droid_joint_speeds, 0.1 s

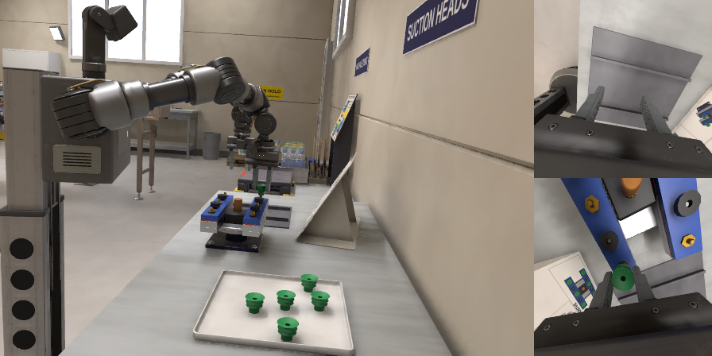R joints 109 -16 -118 61 -69 32 103, 566 61 156, 0 0 -100, -90 43 0, 32. L joints 119 45 -125 98 -74 18 35, 528 390 166, 0 0 -100, 97 -25 0, 61. Torso joints 700. Base. Camera 328 -1397 450, 17 97 -18, 98 -16 7

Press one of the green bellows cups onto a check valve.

[-0.03, 0.00, -0.02, -0.02, 0.02, -0.01, -0.02, 0.72, 0.00, -0.01, 0.00, -0.01, 0.00, 0.00, 0.00, 0.45, 0.000, 0.000, 0.000, 0.00]
